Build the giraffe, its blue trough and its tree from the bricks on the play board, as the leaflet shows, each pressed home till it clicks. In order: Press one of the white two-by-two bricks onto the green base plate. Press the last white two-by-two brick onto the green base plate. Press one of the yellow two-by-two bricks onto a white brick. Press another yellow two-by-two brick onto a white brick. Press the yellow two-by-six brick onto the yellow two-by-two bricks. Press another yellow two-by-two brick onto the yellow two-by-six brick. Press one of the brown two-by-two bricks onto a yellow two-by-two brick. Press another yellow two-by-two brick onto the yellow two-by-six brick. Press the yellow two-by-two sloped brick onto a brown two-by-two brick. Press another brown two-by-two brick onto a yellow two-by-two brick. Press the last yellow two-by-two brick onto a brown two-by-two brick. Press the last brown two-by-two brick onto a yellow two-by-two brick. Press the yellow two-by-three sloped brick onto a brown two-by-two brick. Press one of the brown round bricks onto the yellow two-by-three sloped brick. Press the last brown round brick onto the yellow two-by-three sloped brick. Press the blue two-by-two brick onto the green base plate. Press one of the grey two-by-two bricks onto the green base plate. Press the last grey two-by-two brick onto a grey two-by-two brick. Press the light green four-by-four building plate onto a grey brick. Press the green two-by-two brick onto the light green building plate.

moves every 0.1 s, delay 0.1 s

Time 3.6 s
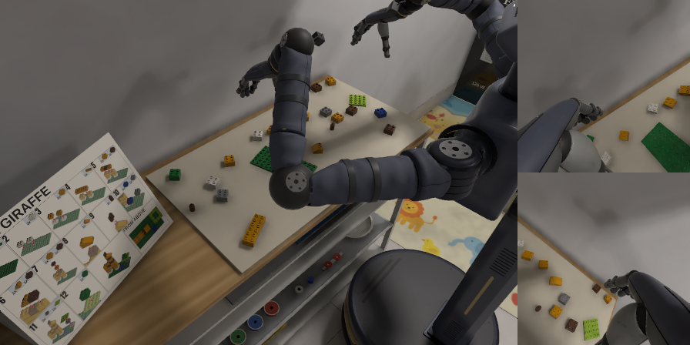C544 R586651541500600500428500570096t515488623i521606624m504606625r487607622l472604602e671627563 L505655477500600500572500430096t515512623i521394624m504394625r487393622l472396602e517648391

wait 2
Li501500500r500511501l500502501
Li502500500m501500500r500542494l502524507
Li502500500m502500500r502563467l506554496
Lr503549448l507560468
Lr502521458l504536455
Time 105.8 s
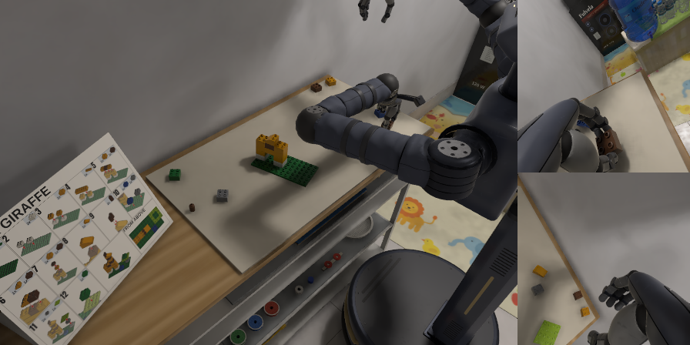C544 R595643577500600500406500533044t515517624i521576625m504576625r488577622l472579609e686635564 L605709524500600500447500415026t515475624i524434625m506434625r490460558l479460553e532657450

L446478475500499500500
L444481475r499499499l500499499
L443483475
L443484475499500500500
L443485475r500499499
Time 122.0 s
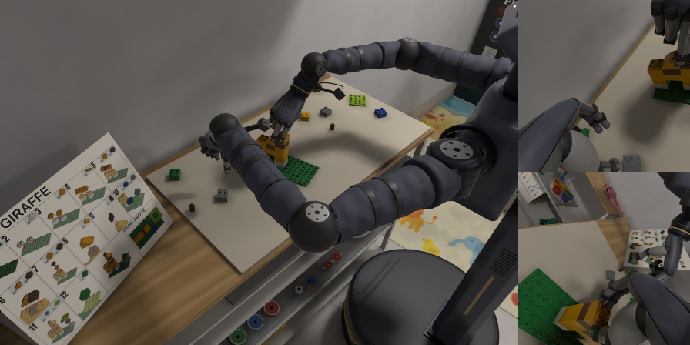C544 R518693485477597513450500413026t515525624i523566626m506566625r490542556l478541551e610651531 L476692455500600500535500406044t515483624i524424625m507424625r490460566l479461559e525649366

R499500501t500499500i500501500m500501500
R500498501t500498500i500503500m500503500
R500489501t500497499i500504499m500504499
R500478501t500493500i500508500m500508500r500499502l500499501e500482501 Le499500500
R503472506t500494500i500507500r500497503l501498505e504473504
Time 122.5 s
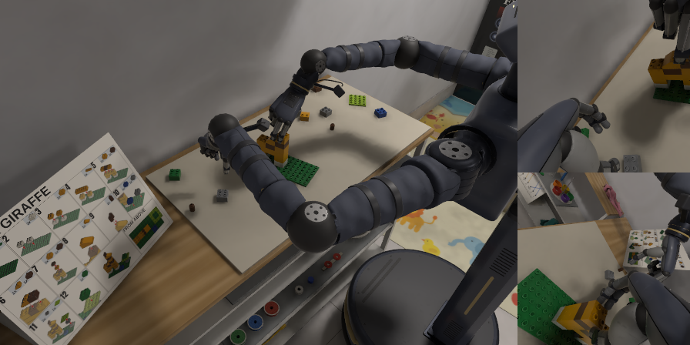C544 R517689486478597513450500413037t515520624i523572626m506572625r490542557l478541551e610647531 L475692455500600500535500406044t515483624i524424625m507424625r490460566l479461559e525649366

R506472516500502500500t500497500r500499506l500499504 Le500497499
R513483534500504500500m501501500r500500504l500499503e519495522
R519494550500506500500r500499503l500500503
R523505561500507500500r500500502
R524507563500507500500r500500502l500500503
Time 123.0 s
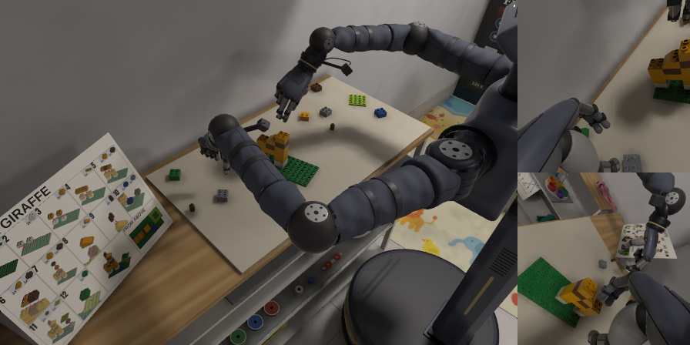C544 R524681502479597515444500417044t515517624i523577626m506576625r490539563l478539557e618643540 L475692455500600500535500406044t515483624i524424625m507424625r490460566l479461559e525649366

R524510562500508500500r500500502e536507529
R524511561500508500500r500500502l501500501e534507525
R524512561500507500500l501500501e532509521
R524514562500507499500r500501501e529509517
R523515562500507499500e529508514
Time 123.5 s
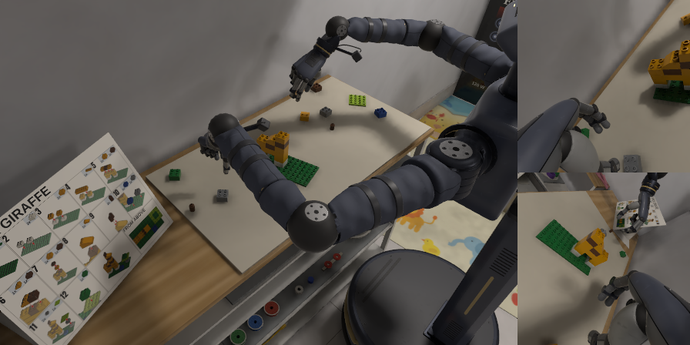C544 R538688540481597518432500427044t515517624i523577626m507576625r490540566l479539559e640649557 L476692455500600500535500406044t515483624i524424625m507424625r490460566l479461559e525649366

R523515561500507500500
R523518560500508500500
R523519561500508500500
R523520560500507500500e515509505
R522521558501507500500e512507503
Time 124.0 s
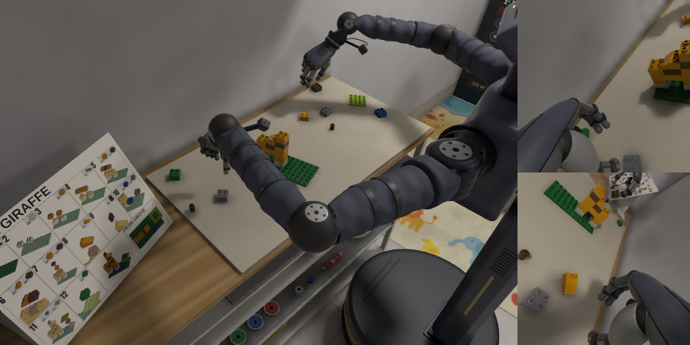C544 R551698573483597519423499437044t515517624i523577626m507576625r490540566l479539560e651654561 L475692455500600500535500406044t515483624i524424625m507424625r490460566l479461559e525649366

R520522551501506500500
R516522541500505500500
R510521527
R505517514501502500500
R502510505
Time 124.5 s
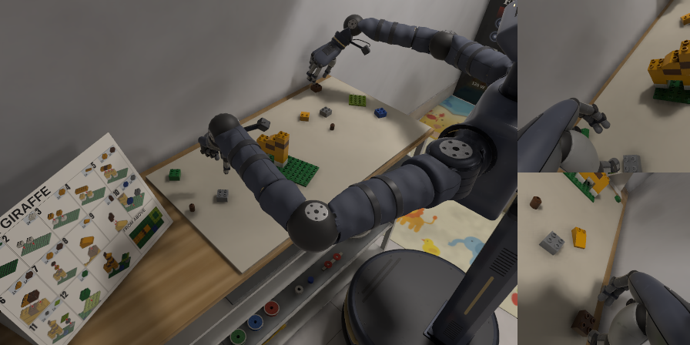C544 R558709592485597521418500443044t515517624i523577626m507576625r490540566l479539560e652660561 L475692455500600500535500406044t515483624i524424625m507424625r490460566l479461559e525649366

hold
hold
hold
R498510502
R497519504500501499500
R497520504
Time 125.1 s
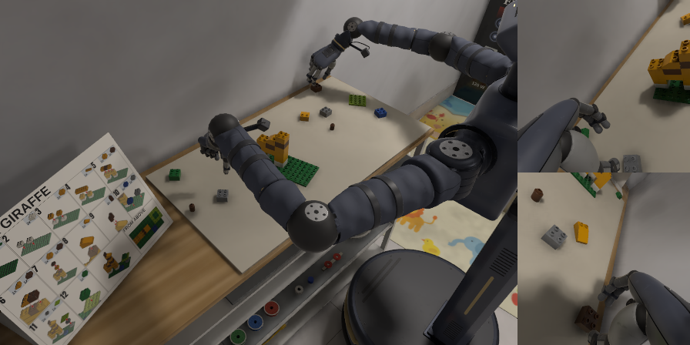C544 R558712593485597522418500443044t515517624i523577626m507576625r490540566l479539560e650662560 L476692455500600500535500406044t515483624i524424625m507424625r490460566l479461559e525649366

R497514504i500499500
R498510502t501505500i500497499m500497499
R500505501t500503501i500496500m500497500
Rt500504500i500495500m500495500
Rt500504500i500496500
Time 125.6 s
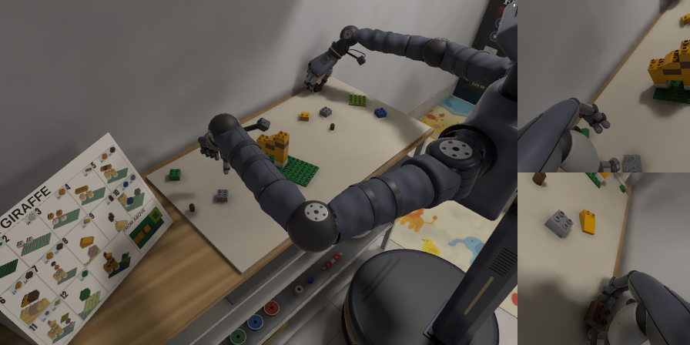C544 R557718594486597522417501444038t515520624i523573625m507573625r490540566l479539560e648664559 L475692455500600500535500406044t515483624i524424625m507424625r490460566l479461559e525649366

R500500500t500504500i500495500m500495500
Rt500503500i500495500m500495500
Rt500504500i500495500m500495500
Rt500501500i500499500m500499500
Rt501512497i500495498m499496498r500500499l500500499
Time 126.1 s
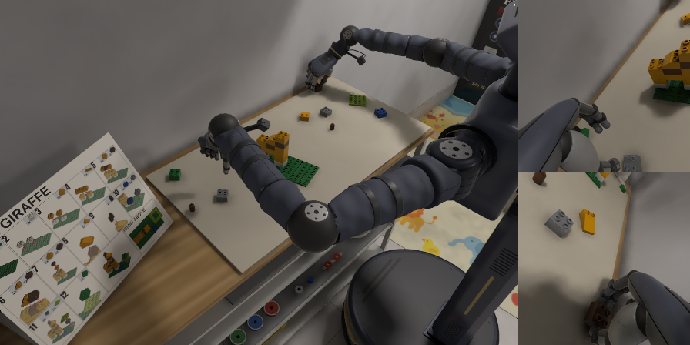C544 R557718594486597522417501444028t515524624i524567625m506567625r490540566l479539559e648664559 L475692455500600500535500406044t515483624i524424625m507424625r490460566l479461559e525649366

Rt502523493i499490497m499491496r500500497l500500497
Rt503528490i498487496m499488495
Rt502527491r500500497l501501497
Ri498485496m500487495r500500497
R500498500l501501498
R499489497r500500497l500500498
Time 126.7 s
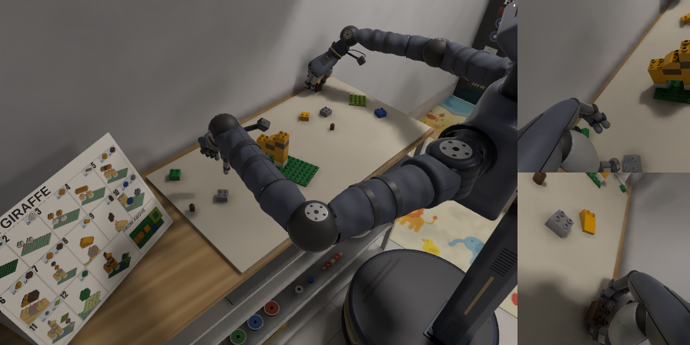C544 R557718594486597522417501444026t515526624i523567625m506567625r490540561l479540555e648664559 L475692455500600500535500406044t515483624i524424625m507424625r490460566l479461559e525649366

R497478491500499500500
R491472474500497500500r500501497l500500498e507485505
R485470456500495500500e505483505
R480471445500493500500e499485502
R478474440499493500500r499501499l500501498e492487499
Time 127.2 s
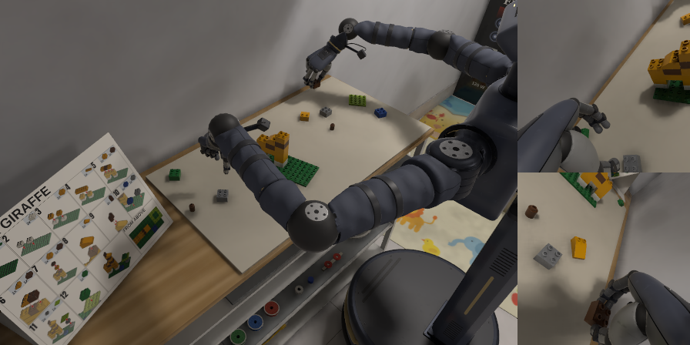C544 R551704577484596521421501438026t515526624i523567625m506567625r490541557l479541552e650657561 L476692455500600500535500406044t515483624i524424625m507424625r490460566l479461559e525649366

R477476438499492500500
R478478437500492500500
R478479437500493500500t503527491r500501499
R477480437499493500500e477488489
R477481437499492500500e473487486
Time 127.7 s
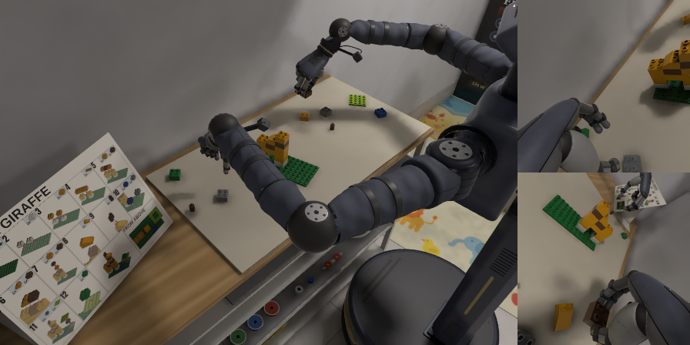C544 R538692543482597518430500428026t515526624i523567625m507567625r490542556l478541551e640651557 L475692455500600500535500406044t515483624i524424625m507424625r490460566l479461559e525649366

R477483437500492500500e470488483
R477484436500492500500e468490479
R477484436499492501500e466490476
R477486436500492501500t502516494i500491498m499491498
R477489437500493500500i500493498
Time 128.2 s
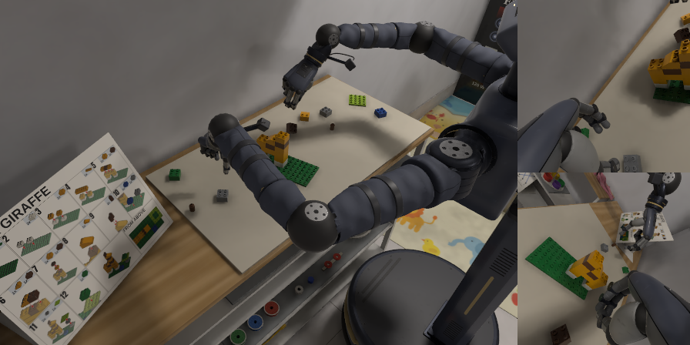C544 R525684508479597515442500418000t517547618i522556623m506555621r490543556l478541551e622645545 L475692455500600500535500406044t515483624i524424625m507424625r490460566l479461559e525648366

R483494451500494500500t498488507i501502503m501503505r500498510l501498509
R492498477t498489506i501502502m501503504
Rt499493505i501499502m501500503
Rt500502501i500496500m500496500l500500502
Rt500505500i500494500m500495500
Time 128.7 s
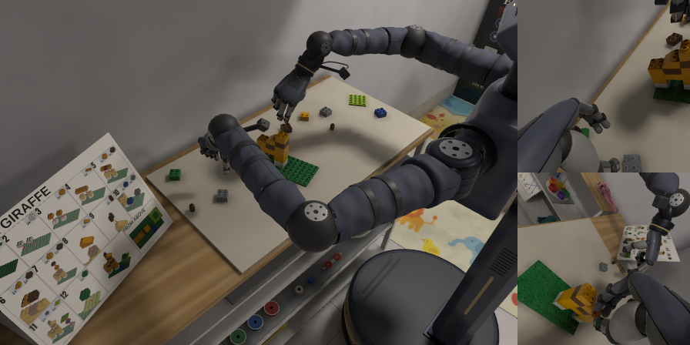C544 R521682496478597514446500416001t515539625i524555626m506554625r490541566l479539560e615644538 L476692455500600500535500406044t515483624i524424625m507424625r490460566l479461559e525648366

Rt501506498i499496499m500497499
Rt501514495i498493497m499494497r500500498l500500498
R505500506500502500500t501506497i499500499m500500499 L504499506
R513499514499506499500t500487501i501513501m500516501r500500499l500500499 L510497515
R524499526499511498500t500471502i503528501m500524501r500500501l500500501 L519495529
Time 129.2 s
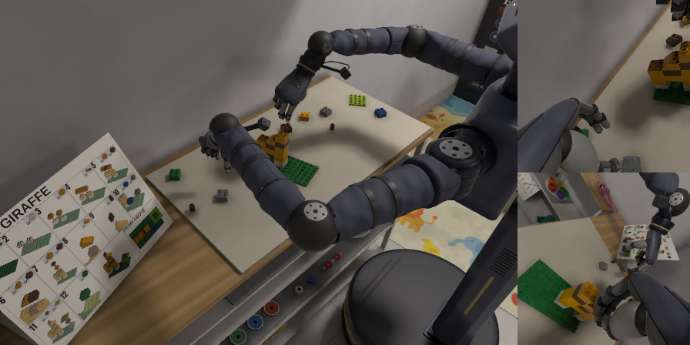C544 R522683497479597515445501417000t515544623i523553625m506553625r490541564l479539558e616644539 L476692457500600500535500406044t515483624i524424625m507424625r490460566l479461559e525648366

R533499537498515498500t500467501i501528500m500526500r500500502 L528494541
R540499545497517498500i499519499m500518500e545493535 L533493549
R543499548497519497500 L535493553500499500500
R544499548497519497500t500497500m500504500 L536495554e488496539
R543500547497519497500 L535497554e490494542
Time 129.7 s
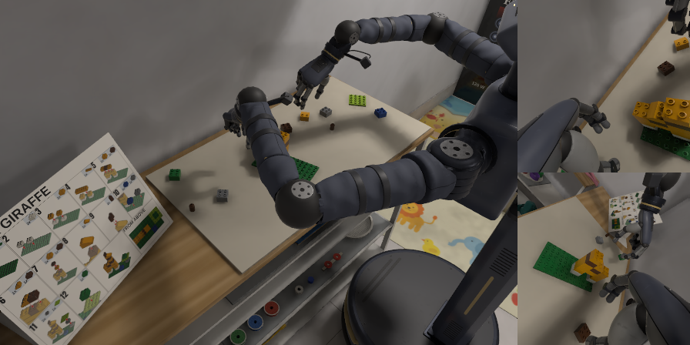C544 R544682521488598515420500440060t515509624i523584625m506584625r490540566l478539559e642641558 L494689484501600500536500407044t515483624i524424625m507424625r490460566l479461559e519648383

R543501548497520497500 L535499553e492496546
R543501548497520498500 L536501553e495497547
R544501548496519498500 L536504553
R544501548496519498500 L535506553
R543502548496519499500e550500504 L534514552500499500500
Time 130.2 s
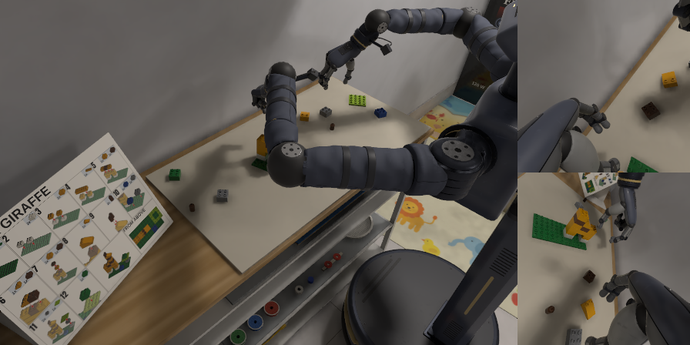C544 R566683545496599512405500469060t515509624i523584625m506584625r490540566l478539559e665642565 L511690510501600500536499407044t515483624i524424625m507424625r490460566l479461559e516646404

R543502548497519499500 L532522549
R543502548497519499500 L524530536
R544504548496520499500 L514535521
R543505548496520500500 L506534508
R543506547497519500500e537503492 L501526502
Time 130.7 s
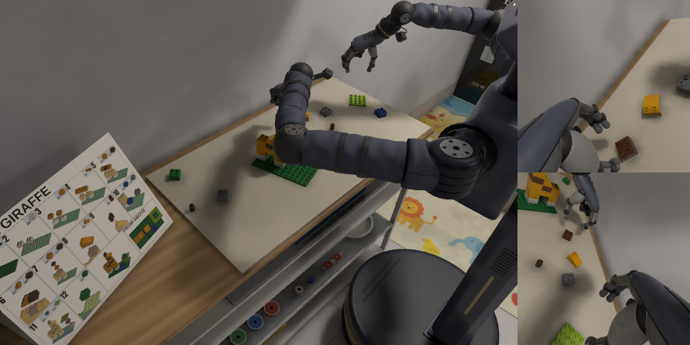C544 R592685574500600505400499510060t515509624i523584625m506584625r490540566l478539559e695644564 L524706530501600499537499407044t515483624i524424625m507424625r490460566l479461559e520654427

R540509543497517500500e532501491 L500514500
R534511537497515500500 L500505499
R524513526498511500500
R513514514500506500500
R505510506
